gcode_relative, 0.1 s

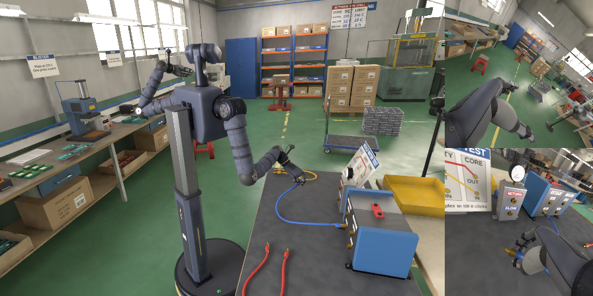R 439 -345 105, 31 -5 -95, -4 -100 4, 13, tips 14 33 124, 23 60 125, 6 62 125, -11 43 56, -22 42 51. L 227 433 712, 87 -40 -31, -40 -91 4, 96, tips 15 12 123, 21 -106 124, 4 -106 125, -13 -107 122, -28 -104 102. Base. Camera -612 -1141 867, 51 77 -38, 82 -57 -6

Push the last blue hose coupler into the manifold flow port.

T1 G91 G1 X1.3 Y-11.8 Z-2.0 A0.6 B0.2 C-4.1 S0.1
